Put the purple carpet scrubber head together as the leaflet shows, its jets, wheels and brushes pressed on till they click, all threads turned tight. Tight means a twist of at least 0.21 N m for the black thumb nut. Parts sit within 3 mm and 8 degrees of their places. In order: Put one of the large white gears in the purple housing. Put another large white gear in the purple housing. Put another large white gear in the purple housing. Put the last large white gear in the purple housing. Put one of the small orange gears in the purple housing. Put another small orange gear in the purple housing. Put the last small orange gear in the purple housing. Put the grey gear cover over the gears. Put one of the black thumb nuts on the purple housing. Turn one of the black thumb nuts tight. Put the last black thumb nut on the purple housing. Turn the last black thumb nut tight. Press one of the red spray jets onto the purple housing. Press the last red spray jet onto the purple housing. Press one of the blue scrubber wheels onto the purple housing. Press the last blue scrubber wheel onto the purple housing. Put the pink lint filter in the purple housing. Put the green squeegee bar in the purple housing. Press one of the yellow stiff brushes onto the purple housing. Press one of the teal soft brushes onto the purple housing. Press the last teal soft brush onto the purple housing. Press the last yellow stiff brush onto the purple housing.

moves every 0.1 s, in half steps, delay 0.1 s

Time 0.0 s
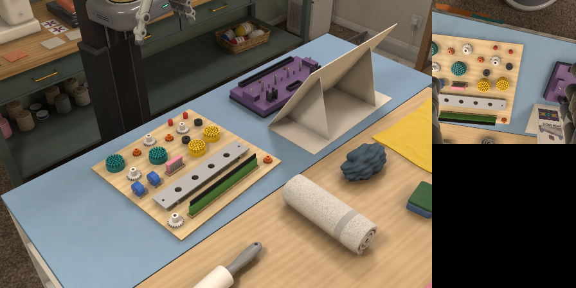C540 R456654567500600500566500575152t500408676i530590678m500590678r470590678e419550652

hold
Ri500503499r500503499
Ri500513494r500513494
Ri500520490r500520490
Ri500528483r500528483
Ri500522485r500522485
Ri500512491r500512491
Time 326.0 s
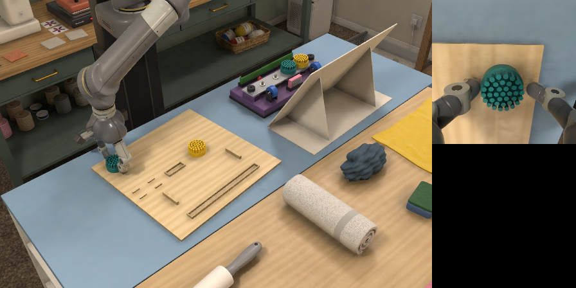C540 R416731510495600505431493572057t500458676i530625657m500538678r470620661e478620574

Rt500505500m500494500
Rt500503499i500499501m500495499
Rt500509498i500496504m500486496r500502499
Rt500515496i500493506m500477493r500498502
Rt500517496i500491507m500475492r500494505
Rt500518495i500490508m500474492r500492506
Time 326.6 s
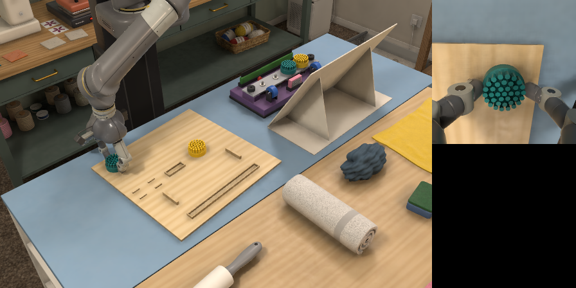C540 R416731510495600505431493572048t500462676i530619662m500534678r470620662e478620574

Ri500494505r500491506
Rt500517496i500497502r500494505
R500500500i500498501r500492505
Ri500498501r500492505
R500498500i500496502
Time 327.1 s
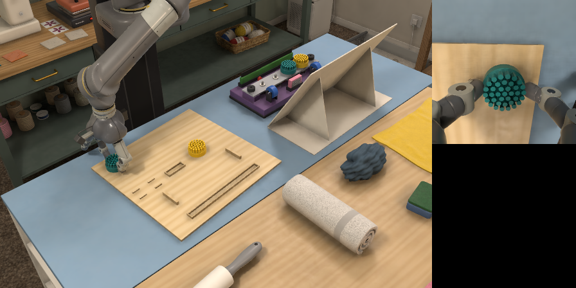C540 R416731510495600505431493572047t500463675i530609670m500534678r470607670e478620574

R500482500i500495503r500495503
R504466502i500495503r500496502
R522458517500502500500i500495503
R544460534e539472544
R567470548501502502500r500498501
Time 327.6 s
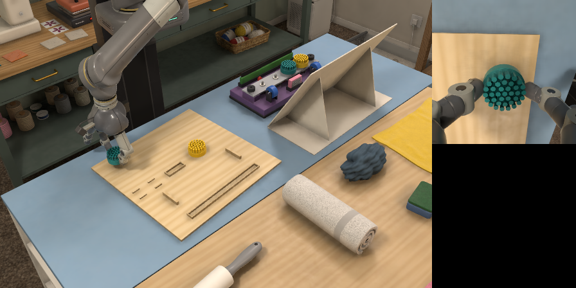C540 R419724513496600505431494572047t500463676i530602673m500534678r470600675e480616577

R583480557501504502500
R587486561500504500500
R586488562502504499500
R586488562502504499500e547478579
R586488559502504499500e544482581
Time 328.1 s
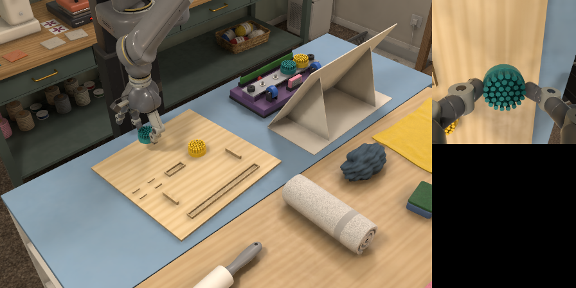C540 R440719528495600505434493574047t500463676i530601674m500534678r470598675e494607597

R587488561502504499500
R586488562502504499500
R586488562503506501500
R586488562503506501500
R587488561500504500500e515484585
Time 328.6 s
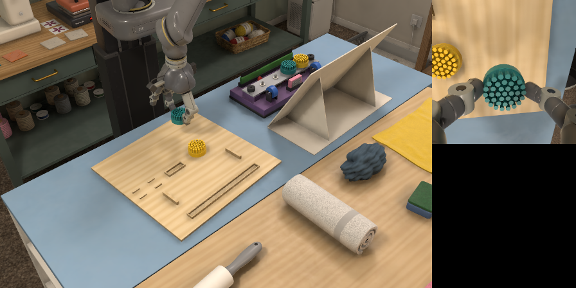C540 R463716545495600505437493578047t500463676i530601674m500534678r470598675e503601621

R586488562500504500500e512488587
R586488562502506499500e505486580
R587490561502506499500e499486574
R586490559502504499500e495486571
R586488562502504499500e493488568
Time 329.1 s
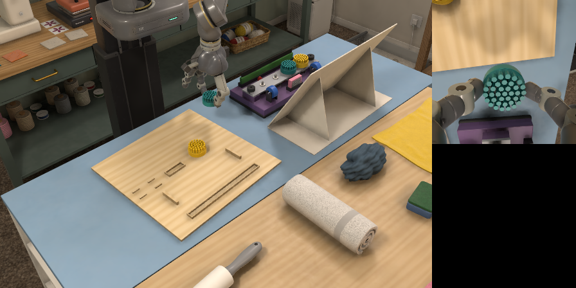C540 R490712564496600505442494581047t500463676i530601674m500534678r470598675e506597645

R586488562502504499500e491490565
R586488559502504499500e491492557
R586488559502504499500e489494554
R586488562502504499500
R586488562502504499500
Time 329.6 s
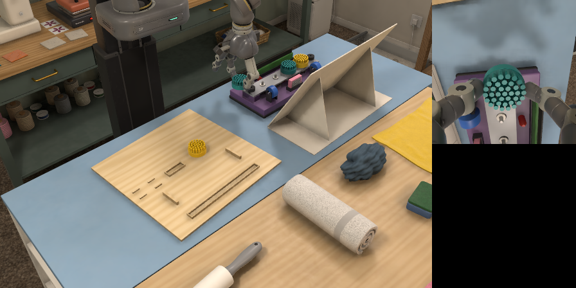C540 R514709582496600505446493584047t500463676i530601674m500534678r470598675e503595664

R587488561500504500500
R587490561500504500500
R585492560502504499500e497508533
R573500553
R559510541501502497500
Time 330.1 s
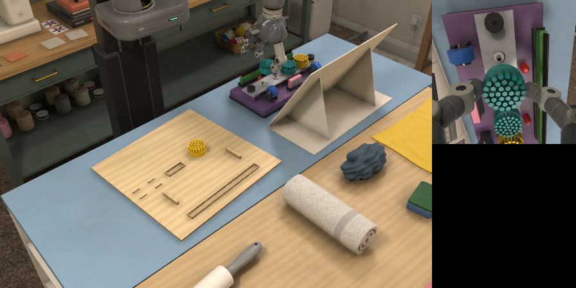C540 R537706599496600506449493586047t500463676i530601674m500534678r470598675e500595675

R533522522
R511530507
R502522499
R499506498500500500500
hold
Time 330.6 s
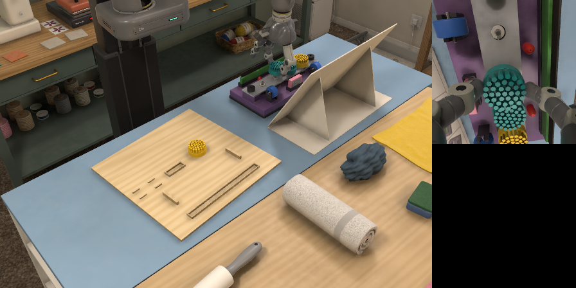C540 R544712604497600506450493586047t500463676i530601674m500534678r470598675e502599677

hold
R497506499
R497514499502500499500
R497516499
R499516498
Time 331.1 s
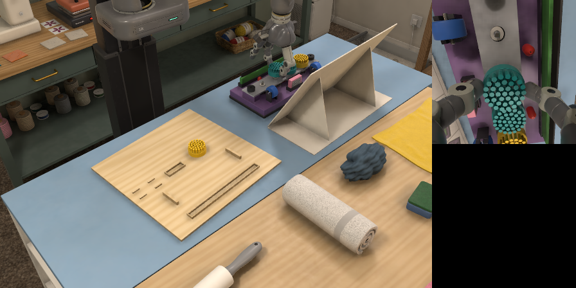C540 R543713604497600506450493586047t500463676i530601674m500534678r470598675e502600676

R500516500
R501514502
R500512500
R500504500
hold
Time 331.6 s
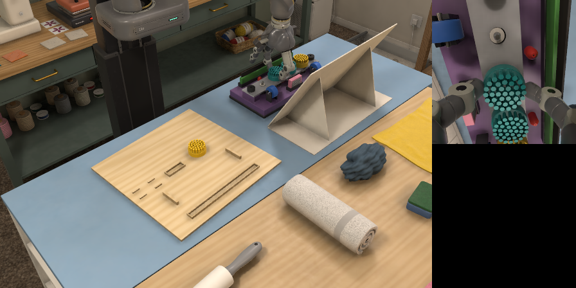C540 R543717604497600506450493586047t500464676i530601674m500534678r470598675e504601676

hold
R500508500t500520494m500470490
R500516500t500527491m500460484
R500520500m500459484r500499500
R500524500t500527491m500458484
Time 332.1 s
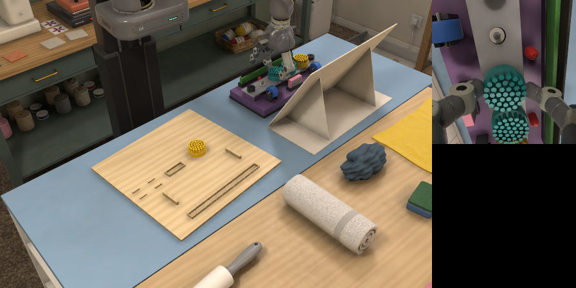C540 R543717604497600506450493586047t500464675i530601674m500534677r470598675e504602676

R500524500m500458483r500499500
R500522500r500497501
R500514500
R500504500
R500496500
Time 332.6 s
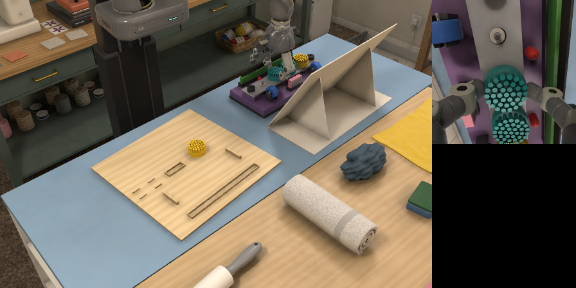C540 R543718604497600507450493586046t500465675i530601674m500535677r470595676e504602675

R500490500
R500490500
hold
hold
hold
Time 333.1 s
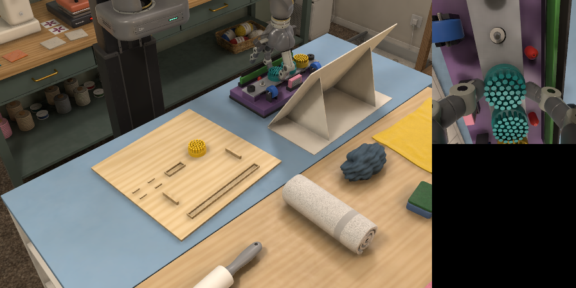C540 R543717604497600506450494586045t500466675i530601674m500534678r470595676e503601676

R499494498t500513497m500477494
Rt500499500m500499500
Rt500498500m500501500
Rt500497500m500502499
Rt500496500m500502499
Rt500494500i500507496m500505499r500509496
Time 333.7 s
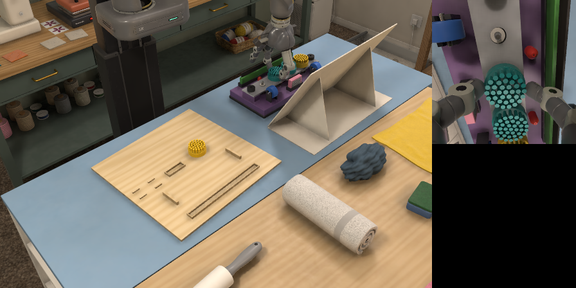C540 R543716603497600506450493586050t500464675i530601674m500537679r470595676e503601676

Rt500494501i500514491r500519490
Ri500518488m500503500r500520489
Ri500515488r500515490
Rt500498500i500510492r500512490
R500490500i500506494r500509492e499500506
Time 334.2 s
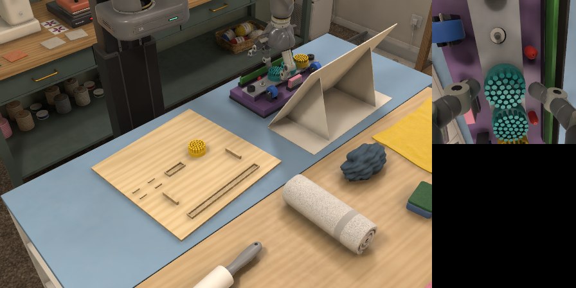C540 R543716603497600506450493586061t500458676i530618663m500542678r470615665e503601676

R500474500t500499500i500504497r500509492
R495458496t500496500i500502498m500504500r500508493
R485446483t500496500r500505496
R465454463500498500500r500504496
R446478440500496500500i500502498r500501498
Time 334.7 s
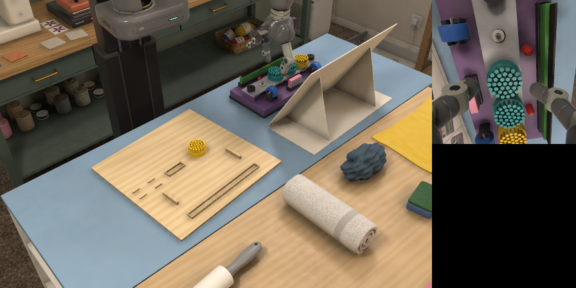C540 R542708602497600506450493586066t500455676i530622659m500544678r470623658e501596676

R436498424i500503497r500501499e511500458
R433506419500496500500e517508452
R431510420500494500500
R430510421i500503497
R431510423498496501500
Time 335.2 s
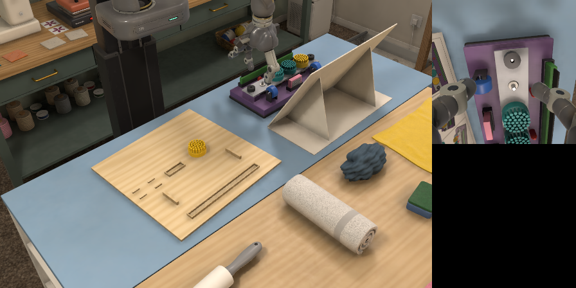C540 R525706582497600506446493584069t500453676i530620662m500545678r470625657e503595664

R432510422498496501500i500503497
R432510422498496501500i500503497e511516434
R432510422498496501500i500503497e510520433
R431510420498496501500i500503497e505518429
R431510423500494500500e501518426
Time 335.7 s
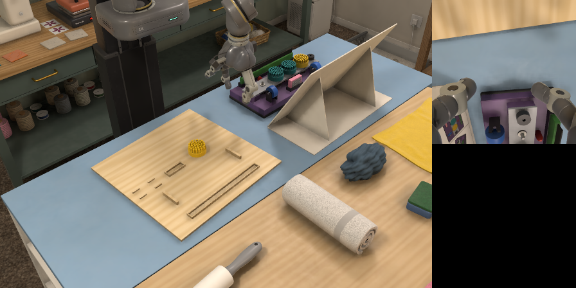C540 R506709560496600506443493582069t500453676i530617664m500545678r470625657e506598645

R431510423i500505496
R432510422498496501500i500506495
R431512423498496501500
R431512423497496499500i500505496
R438514428i500505496
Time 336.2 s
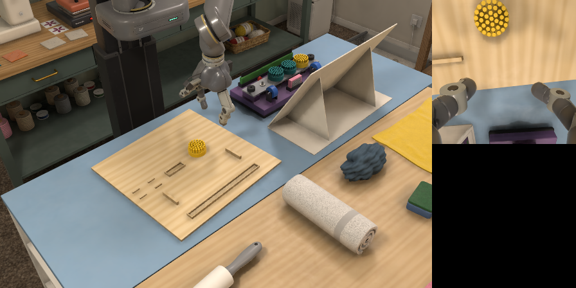C540 R488712538496600507439492579069t500453676i530619662m500545678r470625657e505603623

R450522442i500505496
R467528462498498501500i500503497
R486532485e504528481
R499528498e508522495
Re504510500
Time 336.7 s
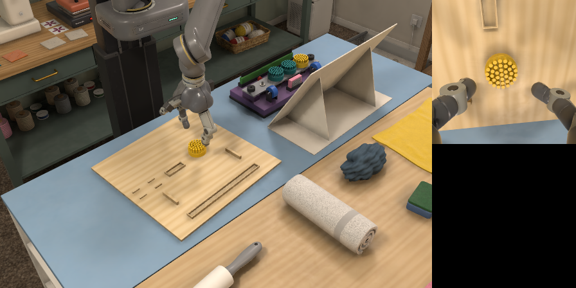C540 R476719524496600506437493577069t500453676i530624658m500545678r470625657e502610608

hold
hold
hold
R500516500
R500534500
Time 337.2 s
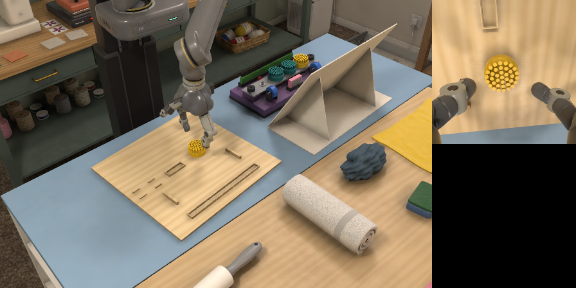C540 R476720524496600505437493577069t500453676i530624657m500545678r470625657e503611608

R500540500
R498536501
R498530501
R500520500
R500512500
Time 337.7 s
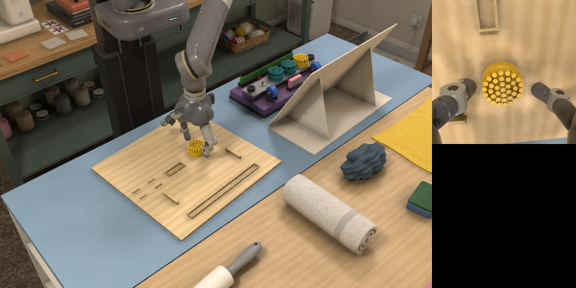C540 R476730524496600505437493577069t500453676i530624657m500545678r470625657e503616606

R500504500
hold
Rt500504500m500496500
Rt500505500m500495500
hold
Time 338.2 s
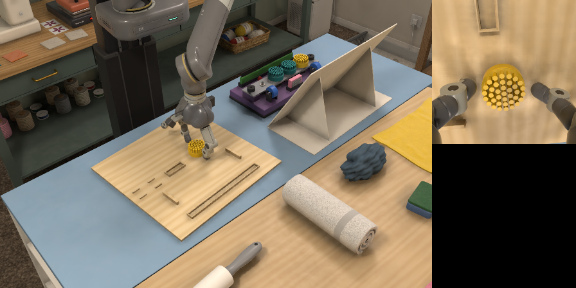C540 R476731524496600505437493577066t500454676i530624657m500544678r470625657e504617605

Rt500505500m500495500
Rt500505500m500495500
Rt500505500m500495500
Rt500505500m500495500
Rt500505500m500495500
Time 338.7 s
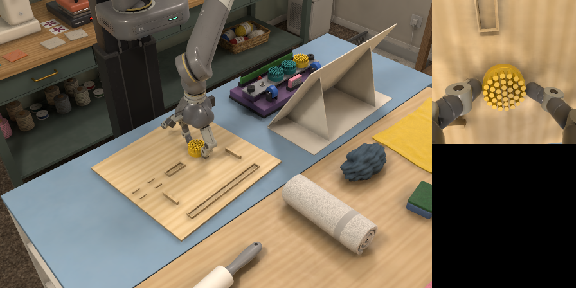C540 R476731524496600505437493577052t500461676i530624657m500537678r470625657e504617605

Rt500502499m500496499
Rt500508498i500495504m500486497r500495504
Rt500514496i500493506m500477493r500493506
Rt500516496i500492506m500475493r500493506
Rt500517496i500492506m500475493r500492506
Rt500517496i500492506r500492506
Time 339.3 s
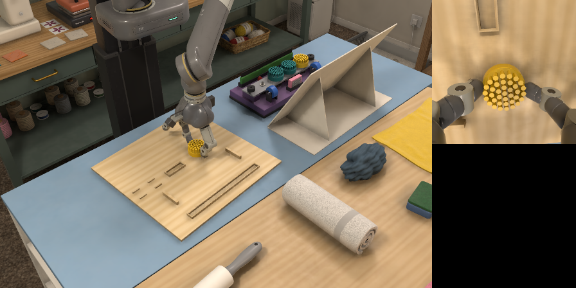C540 R476731524496600505437493577048t500463675i530617663m500534677r470618662e504617605

Ri500492505r500492506
Ri500492505r500492505
Ri500492505r500492505
R500498500i500492505r500492505
R500484500i500492505r500492505
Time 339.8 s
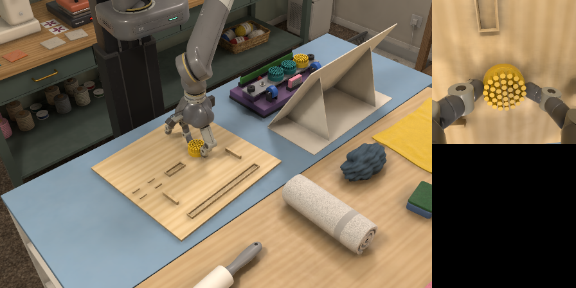C540 R476731524496600505437493577047t500463675i530605671m500534677r470606671e504617605

R502468503i500492504r500494503
R512458516500498500500
R527456532500494500500
R543462553500490500500i500497501r500497501e518474562
R557472568502488499500
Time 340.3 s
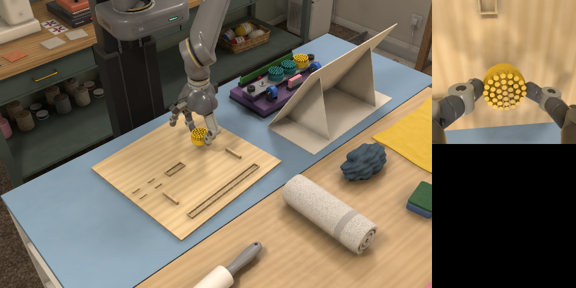C540 R480722530496600505435494576047t500463675i530596676m500534678r470598675e504611611

R561478575500488500500r500496501
R561480575500486500500
R562480577503484501500
R562480577503484501500
R563480574500484500500e500482580
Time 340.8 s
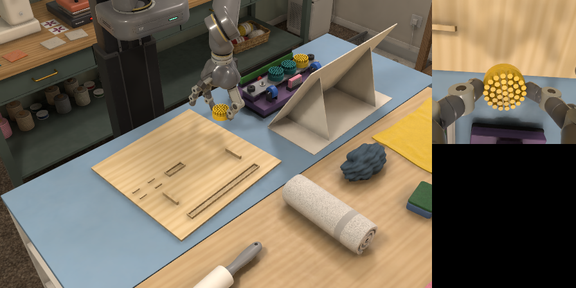C540 R497715551495600504425494566047t500463675i530594676m500534678r470594676e508603634

R561480575500484500500e498484579
R562480577503482501500e493482572
R563480574503482501500e488482568
R563480574502484499500e486484565
R561480575502486499500
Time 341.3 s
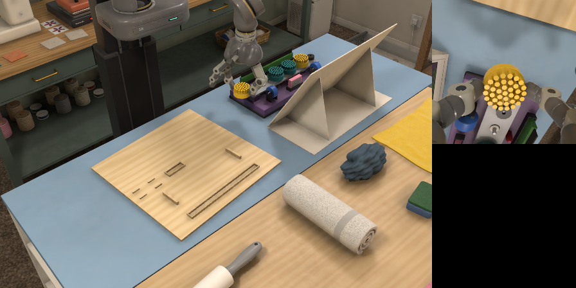C540 R514710572495600504415494553047t500463675i530594676m500534678r470594676e506598655

R562482577500486500500
R560486573500488500500
R551494563502490499500
R539506547503492501500
R522522524
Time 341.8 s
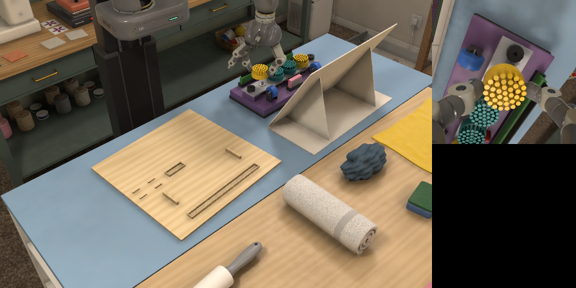C540 R530707592494600503410494543047t500463675i530594676m500534678r470594676e501594671

R509530506
R500520500
hold
hold
hold
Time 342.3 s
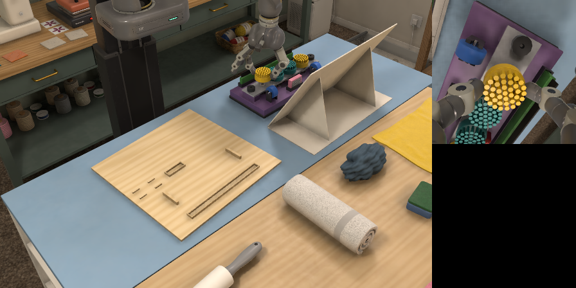C540 R531711593494600504410493542047t500463675i530594676m500534678r470594676e502597672

R500508500
R500516500
R500518500
R500516500e508516502
R500514500
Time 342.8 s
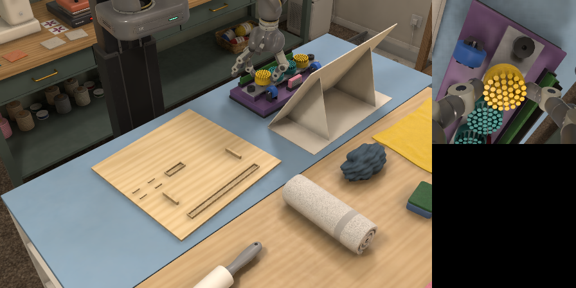C540 R532714594494600504410493542047t500463675i530594676m500534678r470594676e503598672

R498514501
R500512500
hold
hold
hold
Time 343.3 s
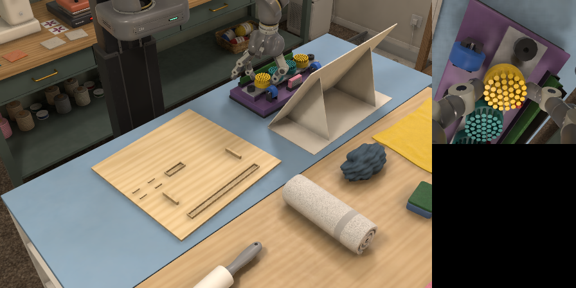C540 R531717594494600504410493542047t500464675i530594676m500534678r470594676e504601672

hold
R500508500t500519495i500501500m500470490r500501500
R500516500t500526492m500460484
R500520500t500527491m500459483
R500524500
